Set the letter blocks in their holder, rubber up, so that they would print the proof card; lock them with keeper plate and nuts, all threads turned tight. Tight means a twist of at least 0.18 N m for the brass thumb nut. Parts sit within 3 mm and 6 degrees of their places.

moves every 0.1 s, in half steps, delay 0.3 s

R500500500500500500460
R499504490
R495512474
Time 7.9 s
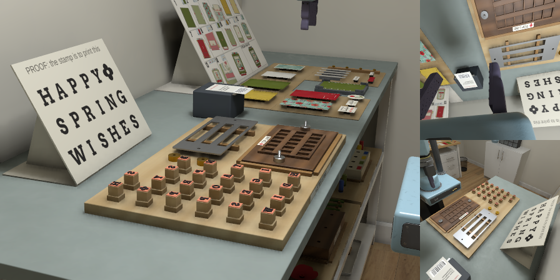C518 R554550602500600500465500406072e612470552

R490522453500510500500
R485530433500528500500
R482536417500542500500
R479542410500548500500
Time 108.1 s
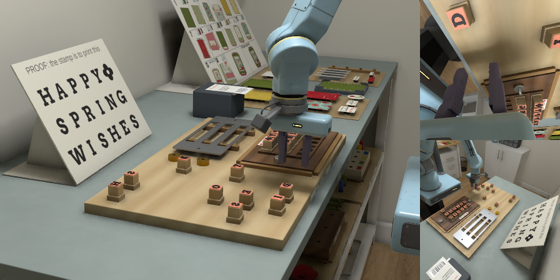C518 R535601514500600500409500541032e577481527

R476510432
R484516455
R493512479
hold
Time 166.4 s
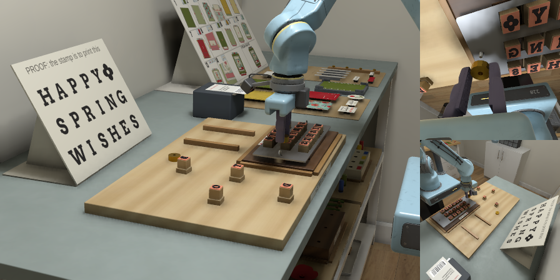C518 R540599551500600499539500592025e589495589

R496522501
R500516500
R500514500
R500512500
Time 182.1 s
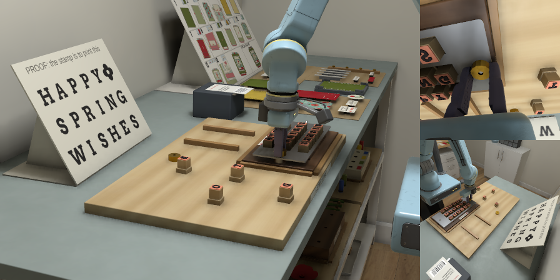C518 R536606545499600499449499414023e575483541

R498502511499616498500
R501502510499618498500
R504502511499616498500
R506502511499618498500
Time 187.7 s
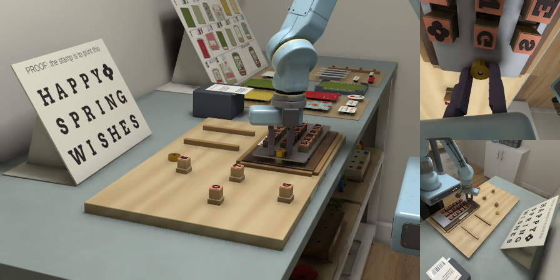C518 R540606547500600499598500479024e580485560

R493500492499618498500
R491500493499616498500
R490500495499618498500
R489502500499618498500
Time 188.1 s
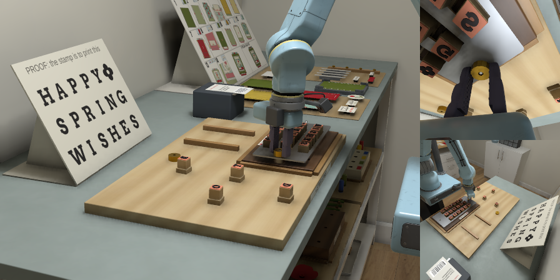C518 R539606545500600499546499411023e577483551

R490502501499620498500
R491502503499618498500
R492502507499616498500
R494502508499618498500
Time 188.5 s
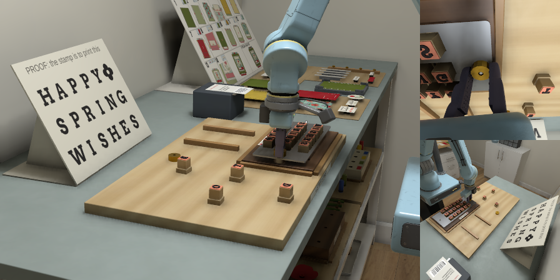C518 R536606545500600499458499409023e575483543

R495502510499620498500
R498502511499618498500
R501502510499616498500e491506474
R504502511499616498500e491506474
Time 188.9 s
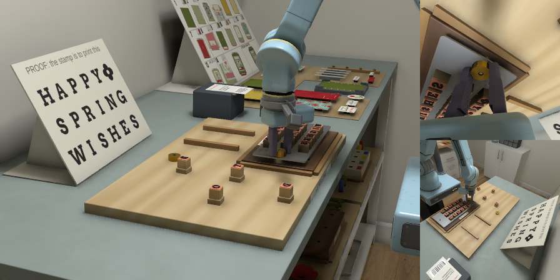C518 R535606547500600499401500487023e573484535

R506502511499616498500e491506469
R510502509499618498500
R508502506499592498511
R503502503499542498500
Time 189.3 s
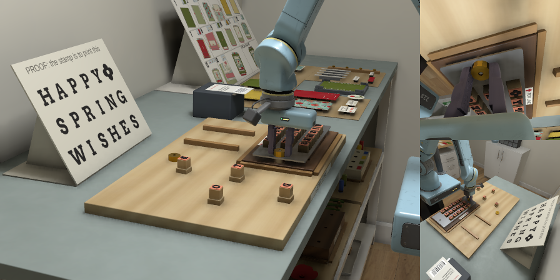C518 R535607550500600499428501569023e571485529

hold
R502500499
R500500500500484500500
R496500499500460500500
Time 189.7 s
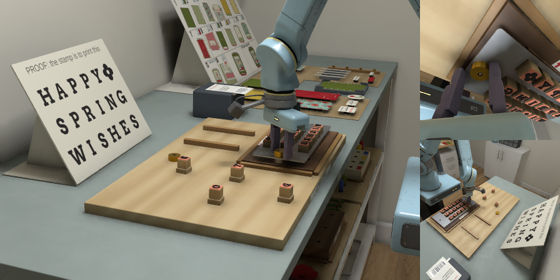C518 R536607550500600499452501588034e570486525

R490500497500432500500
R487500494501406502500
R488498491501392502500
R494498487500388500500
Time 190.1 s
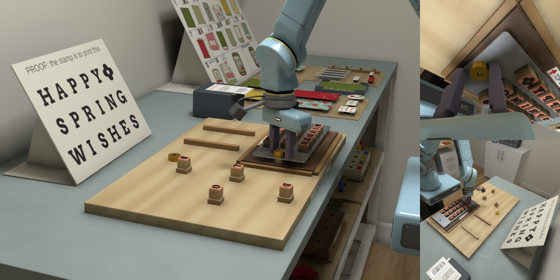C518 R535607550501600499429501571034e570486528

R497500484500388500500
R500500483500388500500
R505500483500388500500
R507500485498390501500
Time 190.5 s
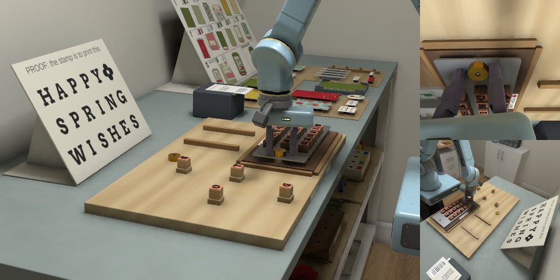C518 R534607547500600499400500495034e572485534

R511500488498388501500
R514500491501388502500
R514500493501388502500
R516500497500390500500
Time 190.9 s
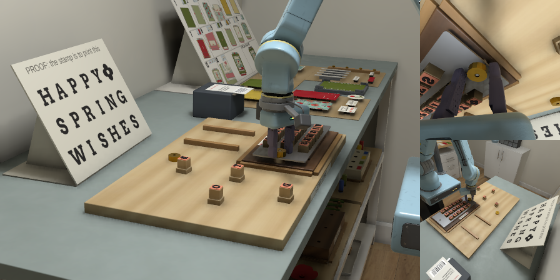C518 R535607544500600499439499421034e574484541

R517500500500390500500
R518500502500390500500
R515500507500390500500
R512500511500388500500
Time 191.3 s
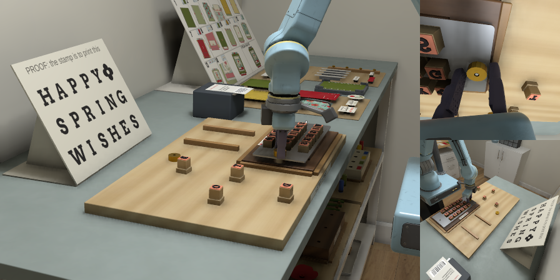C518 R538607543500600499519499402034e576483547

R511500513498388501500
R507500514498388501500
R505500515500388500500
R501500515500388500500e510512554
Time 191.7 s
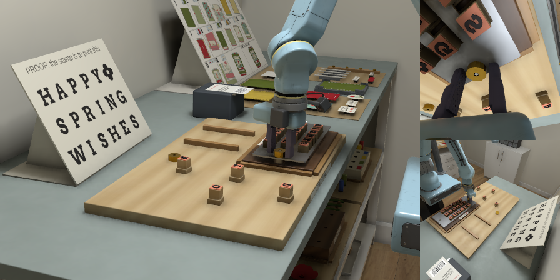C518 R541606545500600499587499450034e579484556

R497500516498390501500
R493502517498392501500
R492502513500392500500
R491500510500396500500
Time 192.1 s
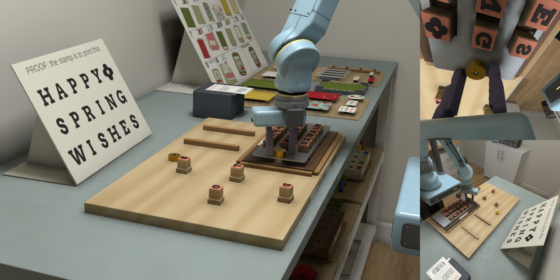C518 R542606548501600499595500531034e581486567

R490500508498412501500
R493500505498450501500
R499500503500484500500
R500500500
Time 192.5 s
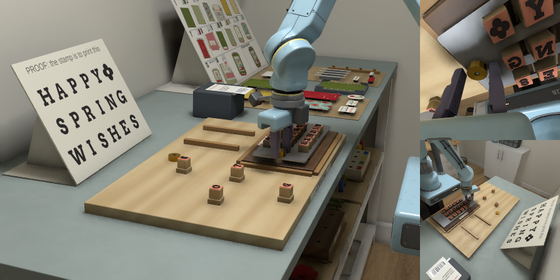C518 R540606551500600499547500588034e582490576

hold
R499500498500502500497
R498498494
R497498492500500500479
hold
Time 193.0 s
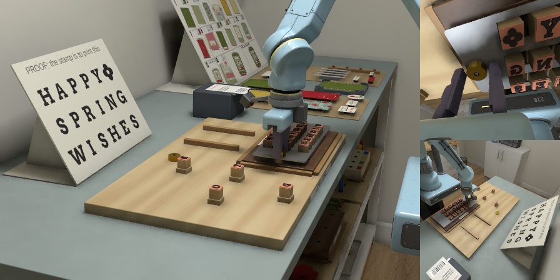C518 R539607551500600499541500591034e582490577

R499500498
hold
R501500497500514500500
R505500496500554500500
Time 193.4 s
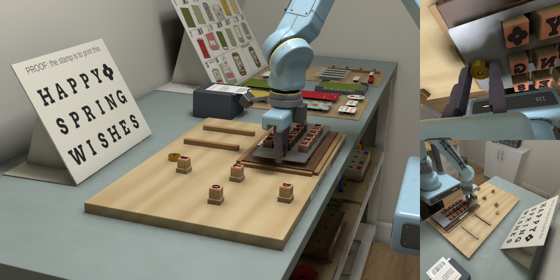C518 R539606550500600499541500591024e582490576

R506500494500590500500
R507500491500606500500
R507500489500610500500
R505500490500610500500
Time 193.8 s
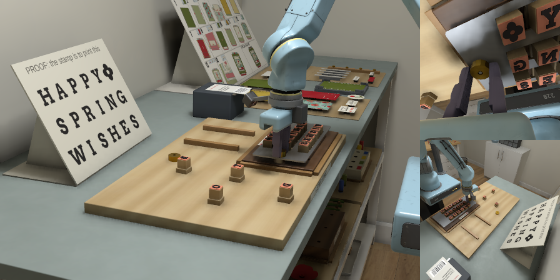C518 R540606549500600499572500570024e581488572

R502500489501610497500
R500500489501610497500
R499500490501612497500
R497500491499612498500
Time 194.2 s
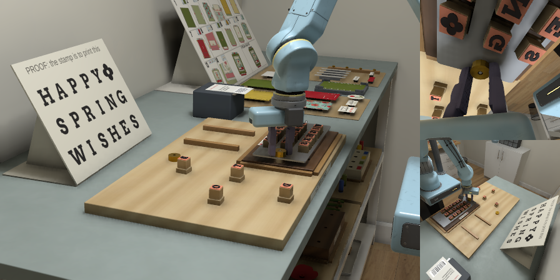C518 R541606547500600499600500505024e580485563

R495500491499612498500
R494500494501612497500
R492500496501612497500
R493500498499610498500
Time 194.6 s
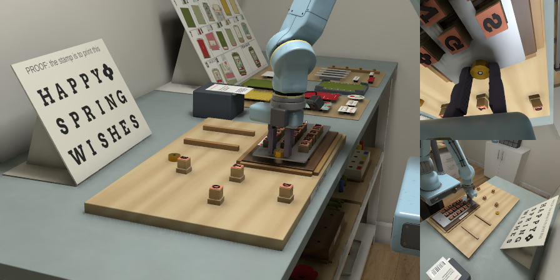C518 R539606545500600499570499428024e578484554

R491500499499612498500
R492500501499612498500
R491500503499612498500
R491500505499612498500
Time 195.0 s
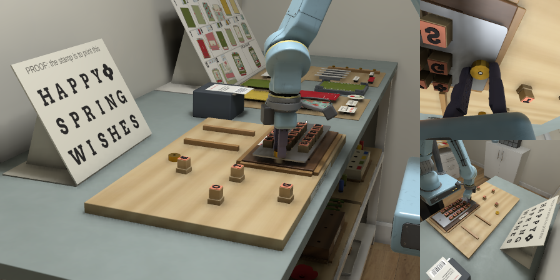C518 R537606544500600499493499400023e576483546

R493500509499610498500
R495500510501610497500
R498500511501614497500
R500500513499616498500
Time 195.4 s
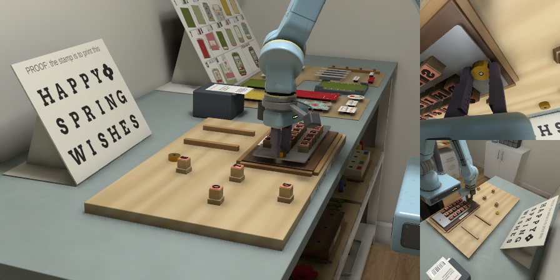C518 R535607546500600499421499439023e574484539

R505500513500616500500
R506500513500612500500
R508500510499612498500
R512502509499612498500e492506471
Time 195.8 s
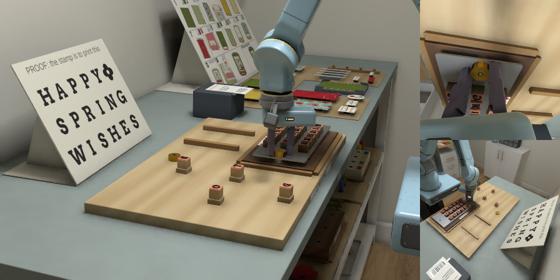C518 R534607548500600499402500519024e572485531

R512502504499600498500e495506472
R508502504499562498500e496504482
hold
hold
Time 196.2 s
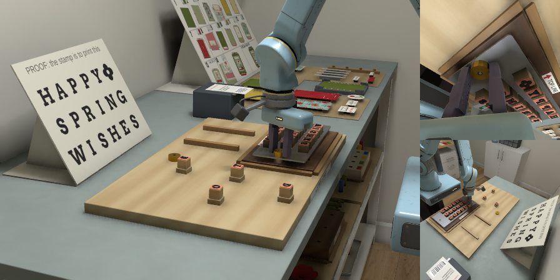C518 R536607550500600499448501586024e570486525

R502500499500506500500
R503500501500526500500
R504500501500544500500
R504500501500534500500
